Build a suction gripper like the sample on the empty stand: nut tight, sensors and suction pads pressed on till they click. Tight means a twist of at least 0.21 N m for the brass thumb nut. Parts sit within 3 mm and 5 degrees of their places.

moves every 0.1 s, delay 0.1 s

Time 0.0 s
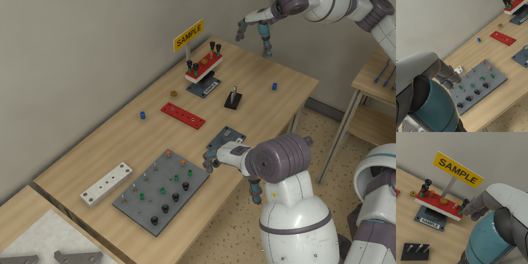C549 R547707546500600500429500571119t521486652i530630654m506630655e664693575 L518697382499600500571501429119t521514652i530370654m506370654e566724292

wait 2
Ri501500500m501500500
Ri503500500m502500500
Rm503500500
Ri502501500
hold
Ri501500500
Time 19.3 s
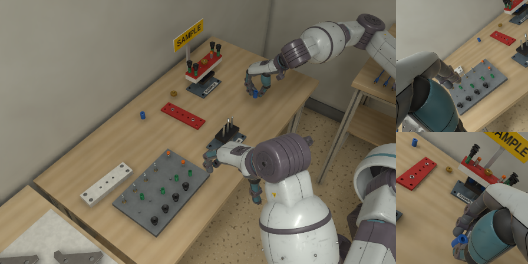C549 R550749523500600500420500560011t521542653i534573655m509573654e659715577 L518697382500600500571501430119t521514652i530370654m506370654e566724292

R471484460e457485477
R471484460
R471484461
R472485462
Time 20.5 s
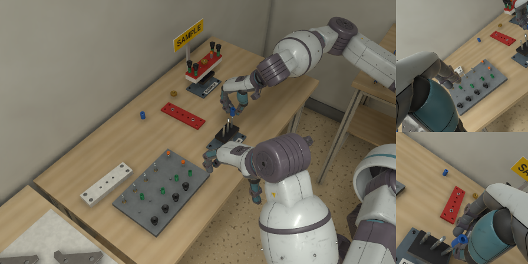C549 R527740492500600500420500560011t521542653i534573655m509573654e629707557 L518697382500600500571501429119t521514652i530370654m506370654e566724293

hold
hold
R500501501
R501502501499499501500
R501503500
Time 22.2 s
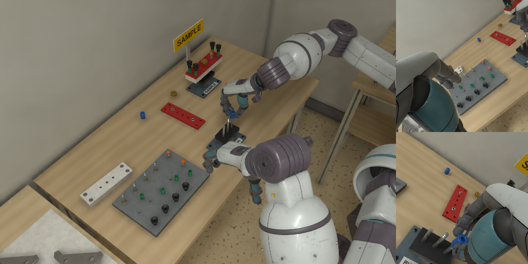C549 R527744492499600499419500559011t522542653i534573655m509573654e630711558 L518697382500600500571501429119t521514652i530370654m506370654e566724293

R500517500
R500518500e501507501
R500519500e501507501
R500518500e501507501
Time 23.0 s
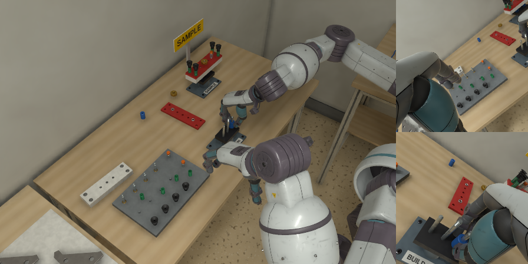C549 R527758492499600499419500559011t522542653i534573655m509573654e630717559 L518697382500600500571501429119t521514652i530370654m506370654e566724292

hold
hold
hold
hold
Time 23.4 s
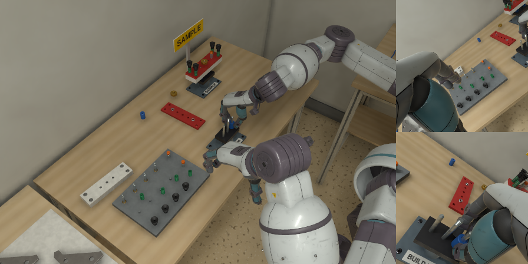C549 R527758492499600499419500559011t522542653i534573655m509573654e630717559 L518697382499600500571501430119t521514652i530370654m506370654e566724292

Li502500500m501500500
Li503500500m502500500
Li503500500m503500500
hold
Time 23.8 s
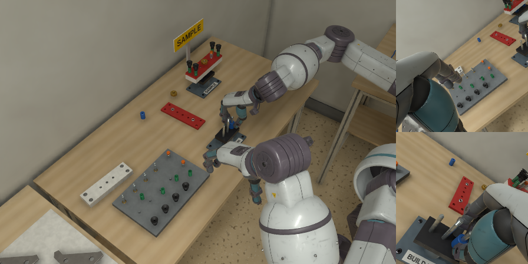C549 R527758492499600499419500559011t522542653i534573655m509573654e630717559 L518697382500600500571501429119t521514652i533371654m508370654e566724292

hold
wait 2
Rt500504499i500497499 L495504508t500499500i500504501m500502500
Rt500501500i500499500m500499500 L490509518t500495501i500508501m500505500
Rt500499500i500501500m500501500 L483515530500499500500t500492501i500510500m500508500
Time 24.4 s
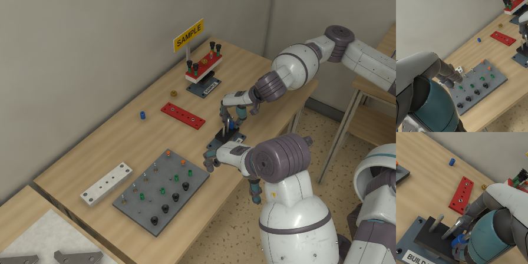C549 R527757492499600499419500559011t521541653i534573655m509573654e630717559 L517698384500600500571501430119t521513652i533373654m509371654e565723294

L478519538t500490501i500510500m500510500
Rt500499500i500501500m500501500 L475522542500498500500t500490500i501510500m500511500
Ri500501500m500502500 L474523544t500490500i501510500m500511500
Rt500497500i500503500m500504500 L475523544t500490500i500511500m500511500
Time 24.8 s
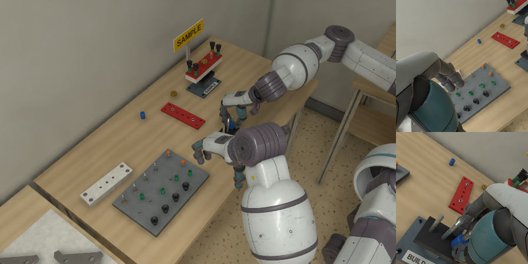C549 R527758492499600499419500559014t521540653i534574655m509574654e630717559 L507706400501600500572499431095t522500653i534387655m509384654e555721301

R500499500t500493500i500508500m500508500 L475522544501499501500t500489500i500510500m500511500
R500491500 L475522544501498501500t500489500i500511500m500511500
R501481500t500497500 L475522544t500489500i500511500m500511500
R502469502 L475522544501498501500t500489500i500511500m500510500
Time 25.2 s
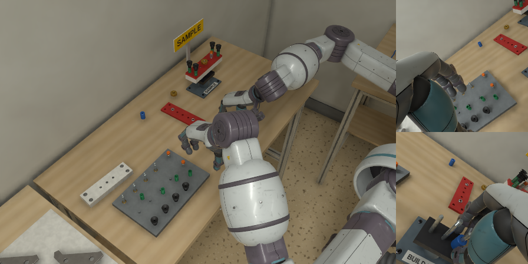C549 R527755492499600499419500559028t521534653i534582655m509582654e630715559 L496716419501600500574499432067t522487653i534401655m509398654e545718311

R505461505e504478501 L475522544t500490500i500511500m500511500
R515462515e515477509 L475522544t500491500i500511500m500511500
R525470525e525485517 L475522544500499501500t500491500i500505500m500511500
R531478532e534491523 L475522544500498501500t500491500i500504500m500505500
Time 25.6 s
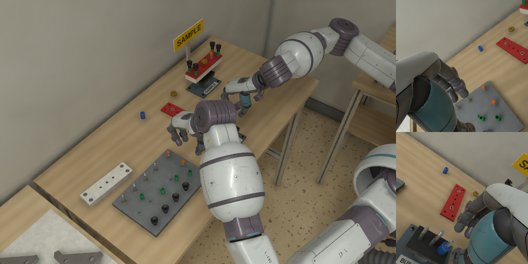C549 R531740496499600499419499559028t521534653i534582655m509582654e636707563 L485725438501600500575499433041t522475653i534415655m509412655e534716324

R533485535500500499500 L475523545t500501500i500501500m500501500
R534486534 L474522544501498502500t500495499i499506499m500504499
R534487533 L474522544t500499500i500501500m500502500
R534487534e541496520 L474522544501498501500t500496500
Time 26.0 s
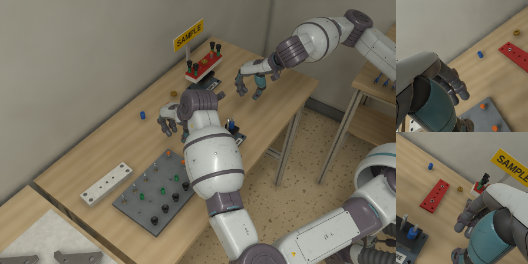C549 R546733511499600499419499559028t521534653i534582655m509582654e653707573 L474735457500600500576500435031t522469653i533419654m509417654e526715339

R534487535 L475522544t500494499i500502499m500503499
R534487535 L475522544t501484496i499508498m500508497
R533486534500501499500 L475522544501498501500t500501500i500499500m501500500
R532487532e540497512 L475522544t499504501m500497501e488495540
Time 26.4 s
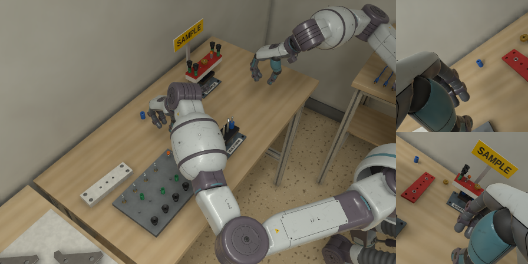C549 R561727526499600499419499559028t521534653i534582655m509582654e671706580 L463744475501600500577499437016t522459651i533423653m509423652e519715356

R530488530e539497510 L474522544m500495502
R524491524e531499507 L474521543500498502500
R517494517500500499500 L475522544
R508497509 L474523544501499501500
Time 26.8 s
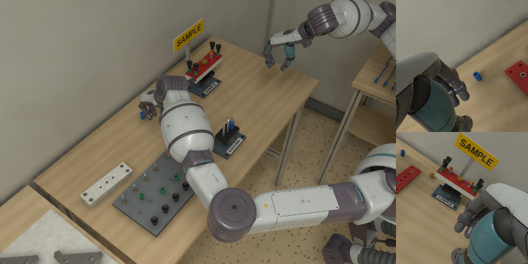C549 R572722537499600500419500559028t521534653i534582655m509582654e685706584 L452754494501600500579499439028t521466653i534418654m509418654e514714376

L474524543501499501500e495509549
L475522543501498501500e498511549
R500500500 L477522540e500510548
L483519530
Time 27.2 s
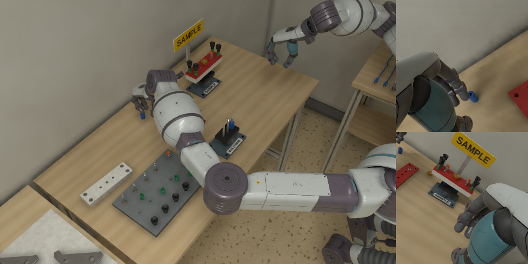C549 R573722539500600500419500559028t521534653i534582655m509582654e686706584 L441764512501600500580499440028t521466653i534418654m509418655e513718398

L490516517501499502500e501502520
L495509507e501497506
Le500495501
hold
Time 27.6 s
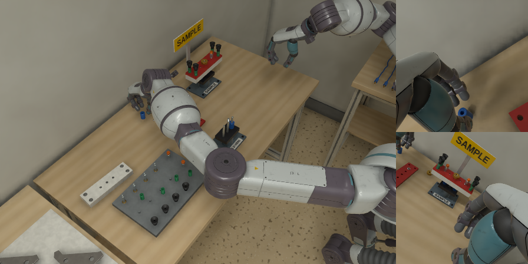C549 R574722539500600500419500559028t521534653i534582655m509582654e686706584 L437770519500600500580500441028t521466653i534418654m509418655e514717404

hold
hold
hold
L496506498
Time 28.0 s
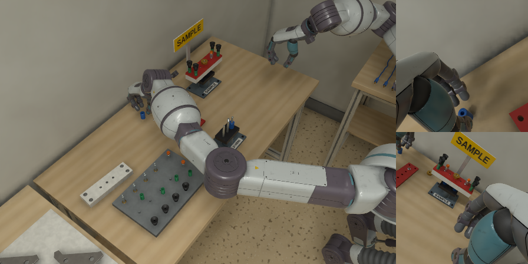C549 R574722539500600500419500559028t521534653i534582655m509582654e686706584 L437769519500600501580501441028t521466653i534418654m509418655e513717404

L494511496
L495514496
L498511498
L500507500
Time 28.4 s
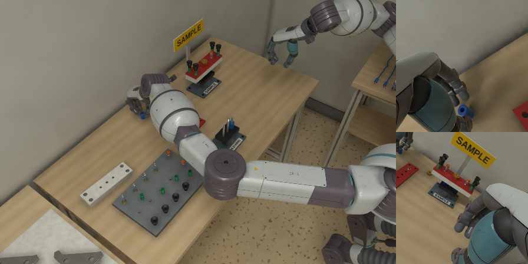C549 R574722539500600500419500559028t521534653i534582655m509582654e686706584 L435774518500600501581501441028t521466653i534418654m509418655e513719403

hold
hold
hold
Lt500497500i500502500m500504500
Lt500496500i500504500m500505500
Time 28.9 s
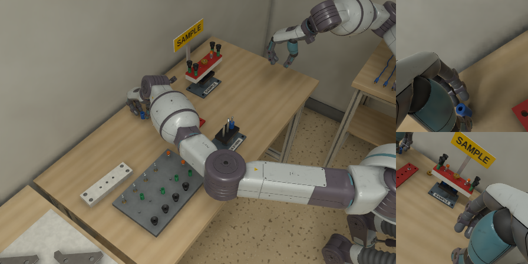C549 R574722539500600500419500559028t521534653i534582655m509582654e686706584 L435775518500600501581501441027t521465653i534418654m509418655e513719403

Lm500505500
Lt500497500i500504500m500505500
Lt500497500i500504500m500505500
Li500504501m500505500
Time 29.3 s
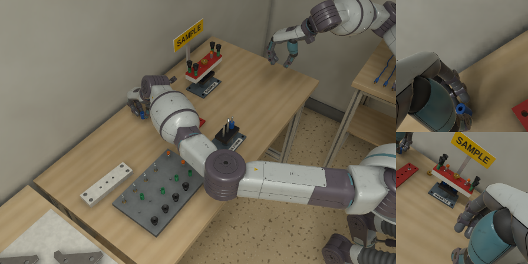C549 R574722539500600500419500559028t521534653i534582655m509582654e686706584 L435775518500600501581501441016t521461653i534424654m509425655e513719403

Lt500497500i500504500m500505499
Lt500502501i500505500m500500499
Lt500502500i500506499
Li500505500m500499500
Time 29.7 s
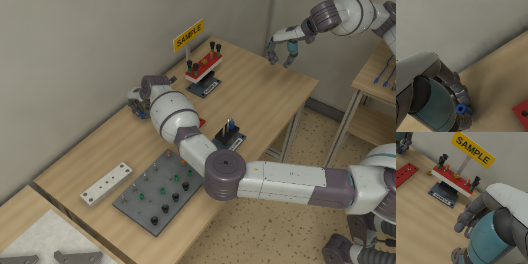C549 R574722539500600500419500559028t521534653i534582655m509582654e686706584 L435775518500600501581501441014t521462654i534429655m509427654e513719403

Lt500495499i500500499m500501500
Lt500494499i500499500m500502500
hold
Li499501499
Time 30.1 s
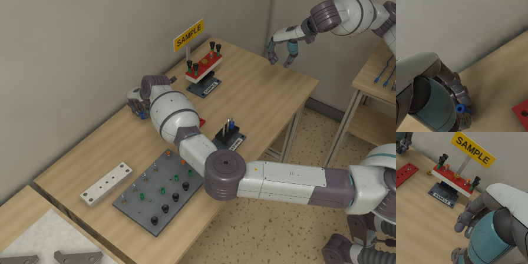C549 R574722539500600500419500559028t521534653i534582655m509582654e686706584 L435775518500600501581501441012t522460653i534429655m509426655e513719403

Li499502499m500503499
hold
hold
L500494500t500496499
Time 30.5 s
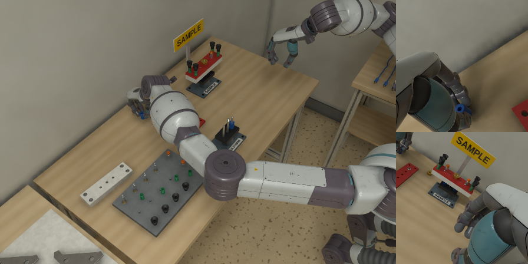C549 R574722539500600500419500559028t521534653i534582655m509582654e686706584 L435775518500600501581501441011t522460653i533430654m509427655e513719403

L501487499
L507480496m500503499
L516477492
L528477486
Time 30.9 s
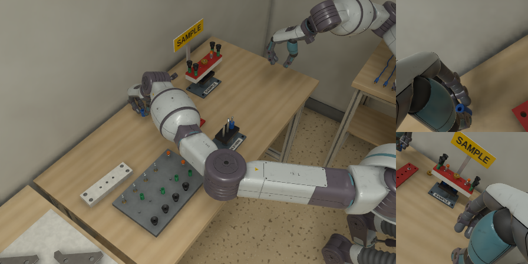C549 R574722539500600499419500559028t521534653i534582655m509582654e686706584 L439768517500600501581501441011t522460653i533430654m509427655e513715399

L538480480m499504498e500490463
L543482478t500495499i500502500e501495461
L543483478
L543485478499500499500
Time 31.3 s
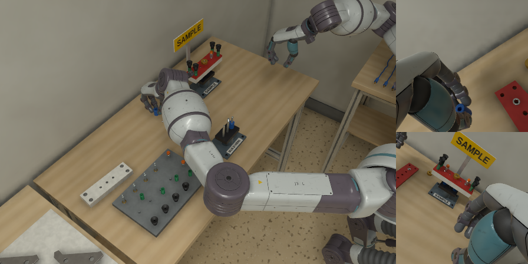C549 R574722539500600499419500559028t521534653i534582655m509582654e686706584 L456760508499600501581502441011t522460653i533430654m508427654e514712383

L544484479
L544484478e504497473
L544484478
L543485478
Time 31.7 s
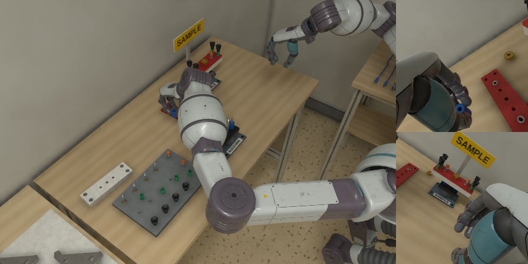C549 R574722539500600499419500559028t521534653i534582655m509582654e686706584 L476753499499600501581502441011t522460653i534430654m508427654e516710370

L544484478
L544484478499500499500e506495477
L544483479e505499480
L544484479
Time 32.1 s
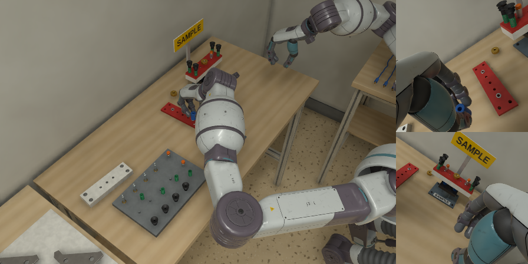C549 R574722539500600499419500559028t521534653i534582655m509582654e686706584 L495746490499600501581502441011t522460653i534430654m508427654e518708360

L544484479
L543485479
L539488480e505497486
L528497486e503500492
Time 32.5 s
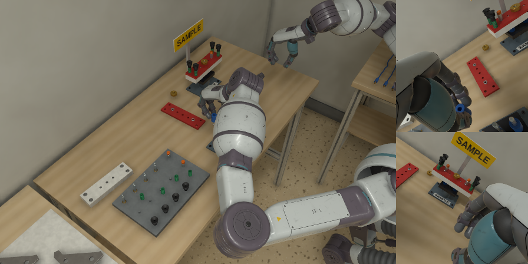C549 R574722539500600499419500559028t521534653i534582655m509582654e686706584 L513740481499600501581502441011t522460653i534430654m508427654e521706352

L517505492e501503495
L507506497e500503498
Lt499495499e500500499
hold
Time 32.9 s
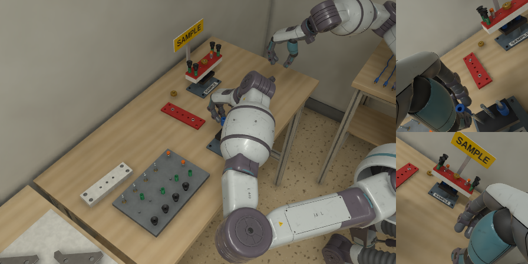C549 R574722539500600500419500559028t521534653i534582655m509582654e686706584 L518741479500600501581501441011t521460653i534430654m508427654e521707351

R500499500
hold
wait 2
L501500501501500501500
L503501503502500501500
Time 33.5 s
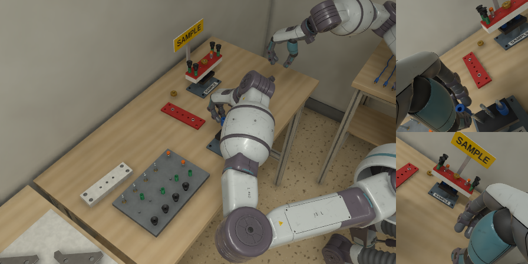C549 R574722539500600500419500559028t521534653i534582655m509582654e686706584 L518741479500600501581501441011t521460653i533430654m508427654e521706351

L503502503
hold
L500502500
L500503500
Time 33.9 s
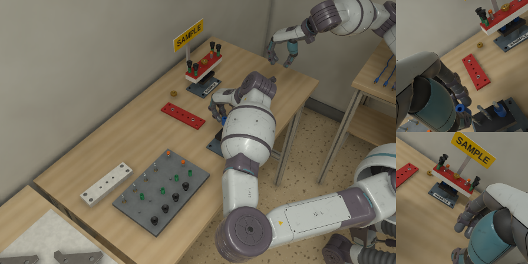C549 R574722539500600500419500559028t521534653i534582655m509582654e686706584 L518742480499600502581502441011t521460653i533430654m508427654e521707351

L500505500
L500505500
L500505500
L500505500
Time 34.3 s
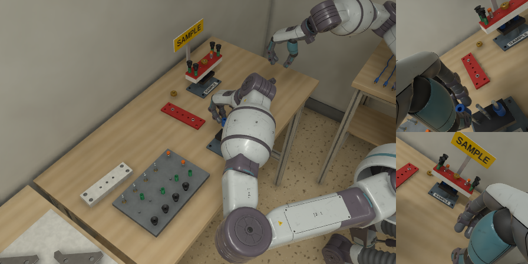C549 R574722539500600500419500559028t521534653i534582655m509582654e686706584 L518744480499600502580502441011t521460653i533430654m508427654e521707351

L500504500
hold
hold
L500507500
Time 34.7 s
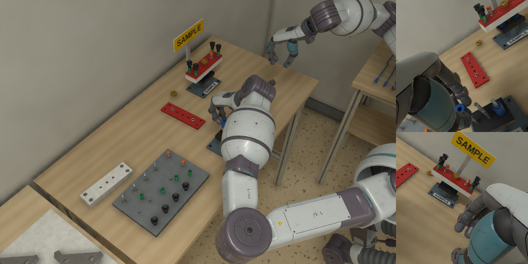C549 R574722539500600500419500559028t521534653i534582655m509582654e686706584 L518745480499600502580502441011t521460653i533431654m508427654e521707351

L500514500
L500518500
L500518500
L500519500e499510498
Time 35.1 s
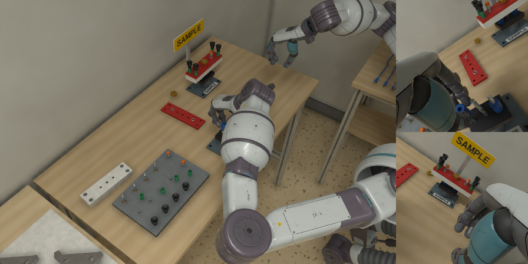C549 R574722539500600500419500559028t521534653i534582655m509582654e686706584 L518751480499600502581502441011t521460653i533431654m508427654e521709350

L500519500
L500516500
L500511500
L500506500
